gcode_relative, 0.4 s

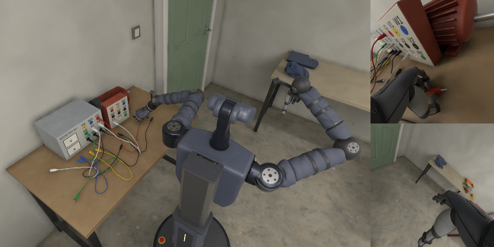R 506 -186 397, 0 0 -100, 100 0 0, 96, tips 15 -12 123, 21 106 124, 4 106 125, -13 107 122, -28 104 102. L 360 660 1, 14 15 -98, 73 -69 0, 14, tips 17 -26 106, 18 -67 108, 6 -43 73, -10 -41 65, -21 -38 57. Base. Camera -583 -149 1107, 66 32 -68, 49 -87 7

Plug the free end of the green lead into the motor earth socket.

T2 G91 G1 X-12.4 Y-13.4 Z31.6 A0.0 B0.0 C0.0 S14.2
T2 M100 (little) 0.1 0.3 2.0
